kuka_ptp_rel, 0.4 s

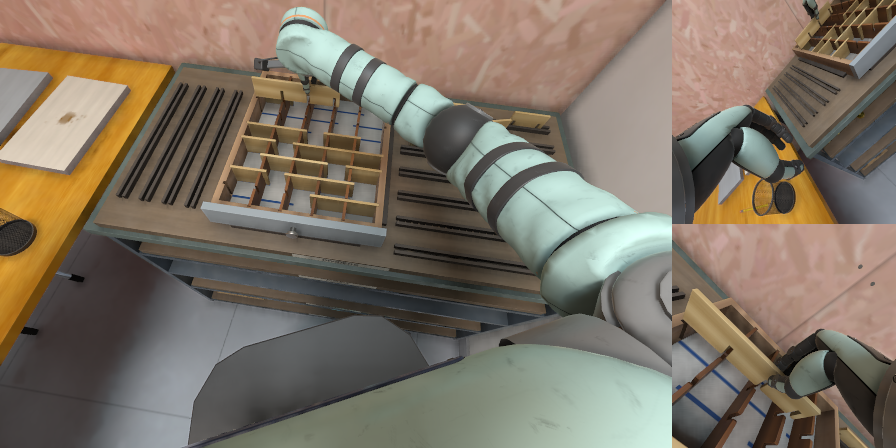R joints 69 21 -43 58 45 -89 91, 692 -131 126, 8 -1 -100, 92 -39 7, 1, tips 14 31 104, 19 44 106, 3 45 105. L joints 26 121 -39 123 122 -27 -3, 403 390 228, 0 0 -100, -90 43 0, 25, tips 13 -20 104, 18 -58 105, 3 -58 105. Torso joints 242. Base. Camera 124 -18 587, 42 -15 -89, -27 -96 4

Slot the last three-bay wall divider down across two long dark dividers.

R: PTP_REL {A1 -0.25, A2 -0.48, A3 -0.44, A4 -1.17, A5 -0.87, A6 1.53, A7 -0.28}
R: GRIP(0.0)
L: PTP_REL {A1 -0.02, A2 -0.01, A3 0.05, A4 0.01, A5 -0.06, A6 -0.02, A7 0.08}
L: GRIP(25.5)
